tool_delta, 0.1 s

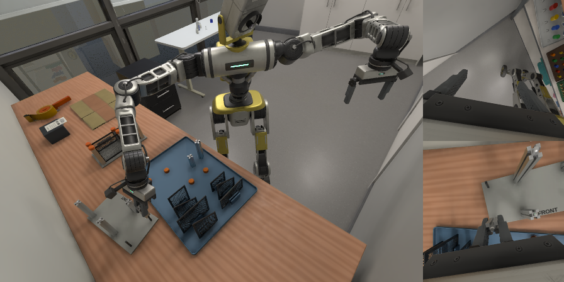R -333 634 327, -18 94 -29, -85 0 53, 19. L 501 482 634, 0 100 0, -100 0 -2, 110. Base. Camera 1551, -9 70 71, 99 13 0

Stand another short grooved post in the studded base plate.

R498500506500500500481 L500500500 B500500500
